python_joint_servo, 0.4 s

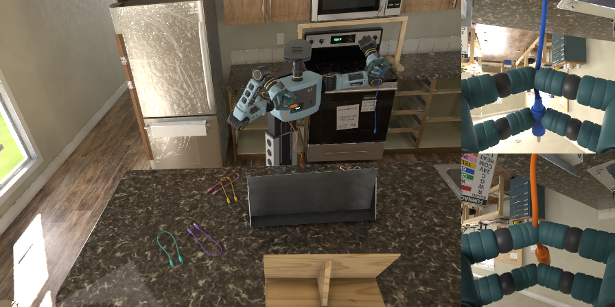R joints 79 68 -17 104 -95 99 103, 480 -362 486, 79 21 -58, -26 96 0, 0, tips 19 -4 108, 19 5 108, -19 4 105, -19 -6 105. L joints 93 56 -31 117 80 -103 -53, 460 233 487, 79 -21 -57, 26 97 0, 0, tips 19 4 107, 19 -7 110, -19 -10 107, -19 10 107. Torso joints 765. Base. Camera 1581 -1203 1146, -76 36 -54, 47 88 -8
right.servo_j([1.374, 1.192, -0.299, 1.817, -1.666, 1.725, 1.802])
right.gripper.move(0.000)
right.move_thumb(0.019, -0.004, 0.108)
right.move_index(0.019, 0.005, 0.108)
right.move_middle(-0.019, 0.004, 0.105)
right.move_ring(-0.019, -0.006, 0.105)
left.servo_j([1.615, 0.975, -0.545, 2.045, 1.395, -1.803, -0.917])
left.gripper.move(0.000)
left.move_thumb(0.019, 0.004, 0.107)
left.move_index(0.019, -0.007, 0.110)
left.move_middle(-0.019, -0.010, 0.107)
left.move_ring(-0.019, 0.010, 0.107)
torso.move(0.765)
base.move(0.000, 0.000, 0.000)

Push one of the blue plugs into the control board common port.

right.servo_j([1.371, 1.196, -0.295, 1.819, -1.661, 1.724, 1.801])
right.gripper.move(0.001)
right.move_thumb(0.019, 0.008, 0.097)
right.move_index(0.019, -0.013, 0.090)
right.move_middle(-0.019, -0.009, 0.093)
right.move_ring(-0.019, 0.008, 0.093)
left.servo_j([1.619, 0.973, -0.546, 2.047, 1.396, -1.806, -0.913])
left.move_thumb(0.019, -0.008, 0.096)
left.move_index(0.019, 0.013, 0.089)
left.move_middle(-0.019, 0.008, 0.091)
left.move_ring(-0.019, -0.008, 0.091)
base.move(0.000, -0.020, -0.191)
